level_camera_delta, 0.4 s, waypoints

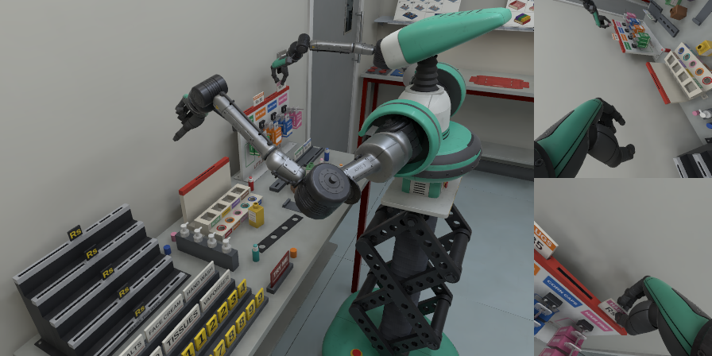R 43 531 1735, 4 96 27, -89 -9 45, 0, tips 15 38 124, 24 53 126, 7 53 125, -10 43 56, -22 42 51. L -242 425 971, -69 72 10, -15 -1 -99, 24, tips 15 -20 124, 15 -74 126, 6 -43 74, -10 -40 66, -21 -39 59. Base. Camera 1675, -2 51 86, 100 3 0

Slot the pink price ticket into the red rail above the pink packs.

R501505503493500504500t503512495i498494498m499494497r500500500l501500500 L500500500500500500501t500500500i500500499m500499500r500500499l500500500 B500500500
